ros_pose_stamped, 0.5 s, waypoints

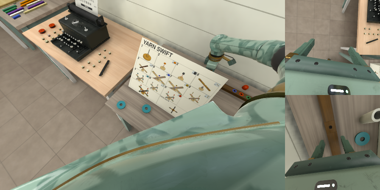R 354 -593 50, -22 -13 -97, -52 85 0, 52. L 419 383 333, 47 18 -86, 35 -94 -1, 110. Base. Camera 99 -25 638, 43 -18 -89, -39 -92 0
right_pose: {position: {x: 0.3545, y: -0.5932, z: 0.0504}, orientation: {x: 0.267, y: -0.955, z: 0.034, w: 0.124}}
right_gripper: {position: 0.0524}
left_pose: {position: {x: 0.4186, y: 0.3833, z: 0.3328}, orientation: {x: -0.950, y: -0.171, z: -0.256, w: 0.049}}
left_gripper: {position: 0.1100}
base: {forward: 0.0000, left: 0.0000, turn_left: 0.000}

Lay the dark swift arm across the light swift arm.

right_pose: {position: {x: 0.3536, y: -0.5924, z: 0.0168}, orientation: {x: 0.267, y: -0.955, z: 0.036, w: 0.121}}
left_pose: {position: {x: 0.4185, y: 0.3831, z: 0.3328}, orientation: {x: -0.950, y: -0.171, z: -0.256, w: 0.049}}
base: {forward: 0.0001, left: 0.0000, turn_left: 0.001}
